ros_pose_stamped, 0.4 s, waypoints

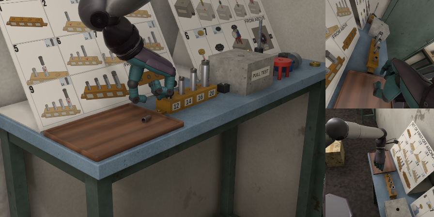R 546 -148 39, 5 -5 -100, -56 -83 1, 11, tips 18 28 107, 18 66 108, 7 44 74, -10 40 66, -21 39 59. Camera 87 649 364, 45 -82 -34, -88 -48 0
pose: {position: {x: 0.5461, y: -0.1479, z: 0.0387}, orientation: {x: 0.955, y: -0.295, z: 0.032, w: 0.015}}
gripper: {position: 0.0114}
thumb: {thumb_x: 0.0180, thumb_y: 0.0284, thumb_z: 0.1065}
index: {index_x: 0.0177, index_y: 0.0658, index_z: 0.1075}
middle: {middle_x: 0.0067, middle_y: 0.0437, middle_z: 0.0738}
ring: {ring_x: -0.0096, ring_y: 0.0401, ring_z: 0.0658}
little: {little_x: -0.0212, little_y: 0.0394, little_z: 0.0591}

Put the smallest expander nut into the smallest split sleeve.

pose: {position: {x: 0.5484, y: -0.1350, z: 0.0348}, orientation: {x: 0.812, y: -0.562, z: 0.128, w: 0.092}}
thumb: {thumb_x: 0.0180, thumb_y: 0.0283, thumb_z: 0.1066}
index: {index_x: 0.0178, index_y: 0.0657, index_z: 0.1075}
middle: {middle_x: 0.0067, middle_y: 0.0437, middle_z: 0.0739}
ring: {ring_x: -0.0097, ring_y: 0.0408, ring_z: 0.0649}
little: {little_x: -0.0209, little_y: 0.0394, little_z: 0.0591}
